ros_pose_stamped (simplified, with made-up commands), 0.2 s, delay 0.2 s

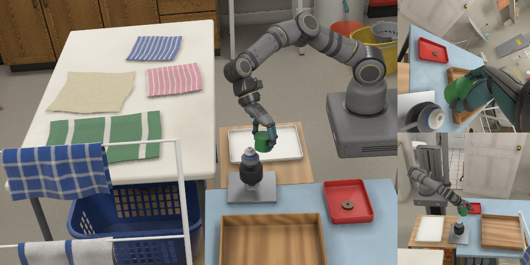R 422 336 209, 9 10 -99, -64 77 2, 45, tips 13 10 105, 18 68 105, 3 67 105. Base. Camera 467 1647 1221, 8 -80 -59, -99 -3 -10
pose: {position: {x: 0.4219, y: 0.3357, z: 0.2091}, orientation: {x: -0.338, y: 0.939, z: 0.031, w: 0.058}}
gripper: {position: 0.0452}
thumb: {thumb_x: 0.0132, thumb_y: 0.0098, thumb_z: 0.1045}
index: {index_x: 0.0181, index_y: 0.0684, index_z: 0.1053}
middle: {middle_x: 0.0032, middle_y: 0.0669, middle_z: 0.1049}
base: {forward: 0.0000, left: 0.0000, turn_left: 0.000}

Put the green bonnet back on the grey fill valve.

pose: {position: {x: 0.4630, y: 0.3093, z: 0.2041}, orientation: {x: -0.372, y: 0.928, z: 0.001, w: -0.002}}
gripper: {position: 0.0302}
thumb: {thumb_x: 0.0138, thumb_y: 0.0235, thumb_z: 0.1028}
index: {index_x: 0.0176, index_y: 0.0591, index_z: 0.1046}
middle: {middle_x: 0.0034, middle_y: 0.0617, middle_z: 0.1040}
